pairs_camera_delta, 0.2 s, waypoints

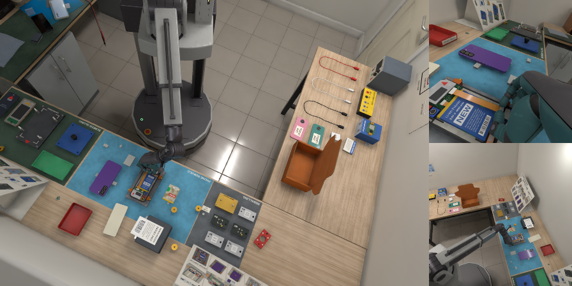R -317 138 1267, -22 71 67, -92 -38 11, 0, tips 18 36 104, 19 58 104, 7 33 75, -8 29 69, -17 31 61. Base. Camera 1272, 11 -40 -91

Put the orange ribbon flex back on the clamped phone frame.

position x=+0 y=+1 z=+1 rotation rx=+0.0 ry=-0.1 rz=+0.0 thumb thumb_x=+0 thumb_y=+2 thumb_z=-2 index index_x=+0 index_y=-4 index_z=-2 middle middle_x=+0 middle_y=+0 middle_z=+0 ring ring_x=+0 ring_y=+0 ring_z=-2 little little_x=+1 little_y=+0 little_z=+0 | base forward=+0 left=-1 turn_left=+0.0
